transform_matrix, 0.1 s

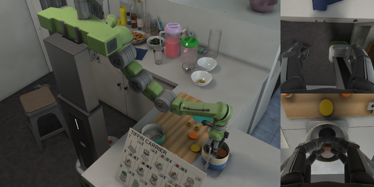R 129 -762 120, 0 -1 -100, 100 -1 0, 17, tips 19 -16 147, 18 17 147, -18 17 147, -18 -17 147. L 459 263 151, 0 0 -100, 0 -100 0, 126, tips 18 74 147, 18 -74 147, -18 -74 147, -18 74 147. Base. Camera -746 -1049 1253, 56 50 -66, 64 -77 -5
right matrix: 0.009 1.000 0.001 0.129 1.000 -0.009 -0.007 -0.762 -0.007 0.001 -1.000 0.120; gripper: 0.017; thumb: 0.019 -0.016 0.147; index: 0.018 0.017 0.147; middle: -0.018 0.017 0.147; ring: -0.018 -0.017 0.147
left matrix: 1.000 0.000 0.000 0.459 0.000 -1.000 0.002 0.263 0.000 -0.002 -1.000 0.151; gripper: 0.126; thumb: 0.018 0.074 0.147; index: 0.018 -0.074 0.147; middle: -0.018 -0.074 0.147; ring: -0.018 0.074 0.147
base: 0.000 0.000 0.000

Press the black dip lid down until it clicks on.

right matrix: 0.008 1.000 0.001 0.129 1.000 -0.008 -0.004 -0.753 -0.004 0.001 -1.000 0.120; gripper: 0.016; thumb: 0.019 -0.015 0.146; index: 0.018 0.016 0.146; middle: -0.018 0.017 0.146; ring: -0.018 -0.015 0.146
left matrix: 1.000 0.000 0.001 0.459 0.000 -1.000 0.003 0.263 0.001 -0.003 -1.000 0.151
